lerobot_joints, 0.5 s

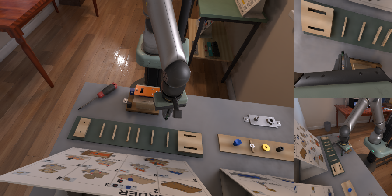R joints 13 31 33 103 -20 53 10, 538 100 813, 0 0 -100, 31 -95 0, 7. Torso joints 367. Camera 874 52 1359, -59 -6 -80, -14 99 3
{"j1.pos": 13.4, "j2.pos": 30.9, "j3.pos": 32.5, "j4.pos": 102.6, "j5.pos": -20.4, "j6.pos": 52.6, "j7.pos": 10.0, "grip.pos": 6, "t1.pos": 367.4}

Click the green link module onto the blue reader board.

{"j1.pos": 17.3, "j2.pos": 22.8, "j3.pos": 34.1, "j4.pos": 100.5, "j5.pos": -14.4, "j6.pos": 61.2, "j7.pos": 6.7, "grip.pos": 0, "t1.pos": 367.5}
